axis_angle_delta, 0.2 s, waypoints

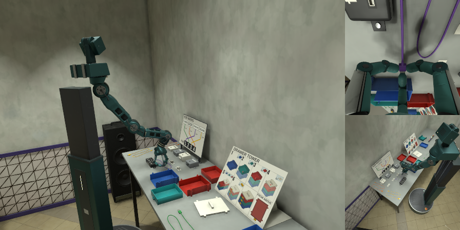R 339 -273 35, -15 -23 -96, 47 -87 14, 15, tips 0 -17 137, 15 9 137, -11 7 134. Base. Camera -968 -1318 825, 79 56 -23, 56 -82 -6

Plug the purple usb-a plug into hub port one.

position: 0.0 0.0 -0.1; rotation: -0.05 0.99 -0.10 0.1; gripper: 0.0; thumb: 0.0 0.3 -0.1; index: -0.4 -0.2 -0.2; middle: 0.0 0.0 0.0
base: 0.0 0.0 0.0
